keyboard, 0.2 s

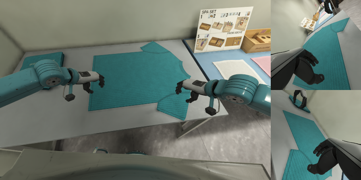R 228 457 273, 0 100 7, -57 -6 82, 41, tips 15 19 124, 21 75 126, 4 75 126. L -197 464 323, -3 100 8, -72 3 -69, 40, tips 15 -20 124, 21 -75 126, 4 -76 125. Base. Head 3 56. Camera 613, 0 83 56, 100 0 0

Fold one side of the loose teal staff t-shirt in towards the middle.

R> d3 f17 s2 q6 z2 L> a6 f15 s6 e6
